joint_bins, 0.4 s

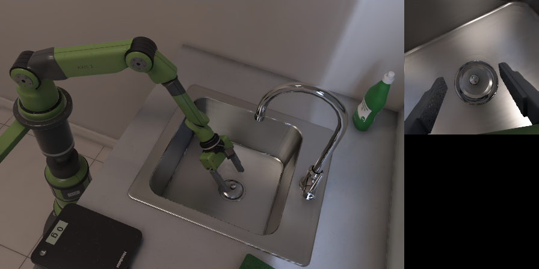R joints -14 65 85 -121 22 -48, 604 80 792, 64 -14 -76, -22 -98 0, 82. Camera 658 -574 1827, -16 59 -79, 93 36 8

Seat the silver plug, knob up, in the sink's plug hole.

121 77 170 159 129 102 254
